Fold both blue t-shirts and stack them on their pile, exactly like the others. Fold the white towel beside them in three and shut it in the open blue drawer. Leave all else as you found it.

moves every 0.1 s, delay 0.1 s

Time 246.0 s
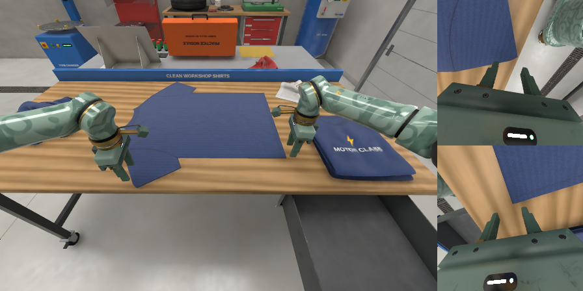C546 R563612360500600500509500600044e599550296 L430612332499600499509499400044e379545280 E500546

R491506519501492500500 L508506510501507499500
R495503510 L505503505500504500500
R498500503 L502500501
hold
hold
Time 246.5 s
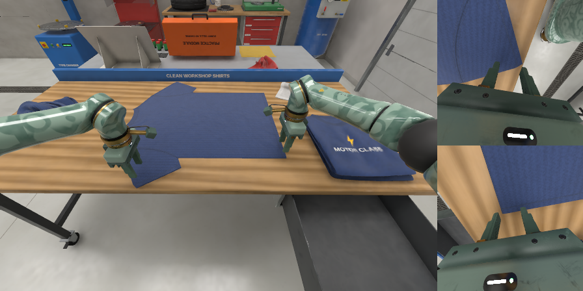C546 R560615367500600500500500600044e589551301 L432615335499600500500500400044e383546285 E500546

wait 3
L500499499
hold
hold
R501508499 L500508499
R501517499 L500516498501500499500
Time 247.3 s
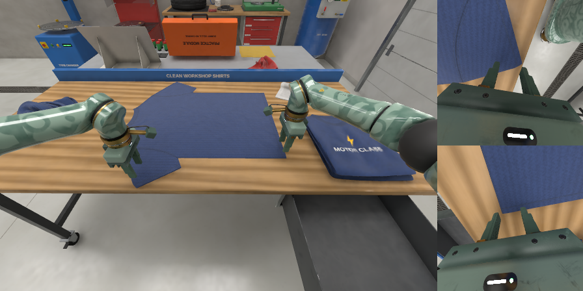C546 R560614367500600500500500600044e589551301 L432614335499600500501500400044e383546284 E500546

R500521500500499500500 L500520498
R500519500 L500519498
R500511499 L500512498
R501503499
hold
